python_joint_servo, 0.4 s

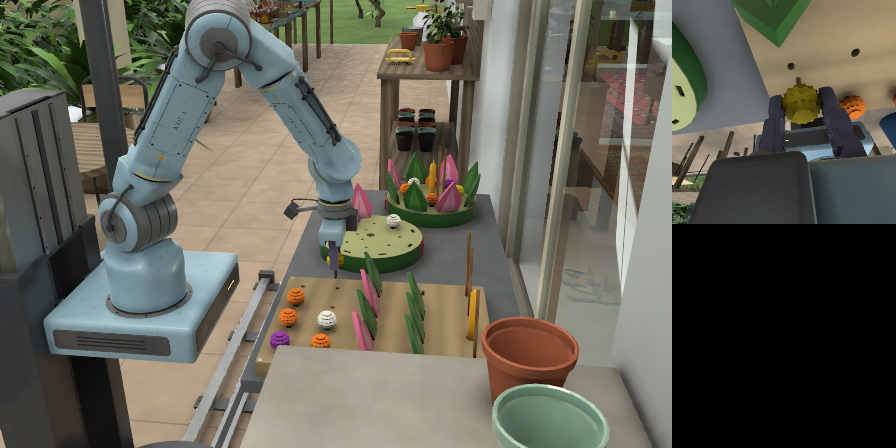R joints 25 28 44 130 -47 40 37, 427 69 69, 1 -1 -100, 0 -100 1, 31. Torso joints 484. Base. Camera 576 -1049 629, -12 91 -40, 99 13 -1
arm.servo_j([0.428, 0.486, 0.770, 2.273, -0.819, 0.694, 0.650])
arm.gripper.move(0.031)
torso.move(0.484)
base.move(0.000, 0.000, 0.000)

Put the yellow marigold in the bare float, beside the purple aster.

arm.servo_j([0.102, 0.540, 0.770, 2.160, -0.849, 0.780, 0.917])
arm.gripper.move(0.030)
